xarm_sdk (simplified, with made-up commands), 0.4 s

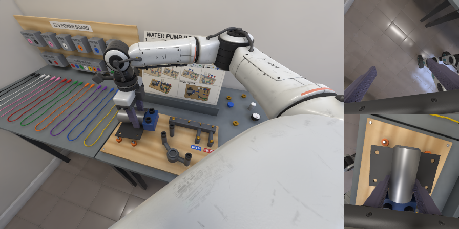R 480 -110 108, -1 0 -100, 73 -69 -1, 55. L 331 431 270, 0 0 -100, 0 -100 0, 128. Base. Head -34 49. Camera 135 -43 509, 54 -37 -76, -56 -83 0
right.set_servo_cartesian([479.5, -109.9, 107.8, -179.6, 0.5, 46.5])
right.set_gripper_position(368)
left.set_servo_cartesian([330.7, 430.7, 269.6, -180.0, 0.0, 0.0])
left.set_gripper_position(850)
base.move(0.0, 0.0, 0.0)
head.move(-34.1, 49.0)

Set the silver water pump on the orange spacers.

right.set_servo_cartesian([490.9, -94.2, 84.5, -180.0, 0.0, 40.5])
right.set_gripper_position(302)
left.set_servo_cartesian([330.1, 430.4, 269.8, -180.0, 0.0, 0.0])
base.move(-0.1, -0.1, 0.0)
